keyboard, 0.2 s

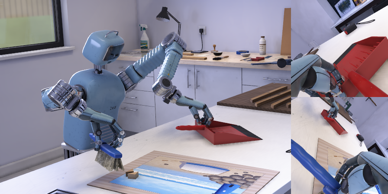R -160 488 1596, -7 99 -10, 89 11 44, 33, tips 16 59 129, 25 109 128, 6 109 128, -11 108 123, -28 106 106. L 217 559 2050, 1 100 0, -100 1 2, 0, tips 17 -80 124, 24 -96 127, 6 -93 126, -11 -90 121, -28 -92 106. Camera 598, -1 20 98, 100 5 0

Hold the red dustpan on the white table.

R> x15 L> d3 w8 e8
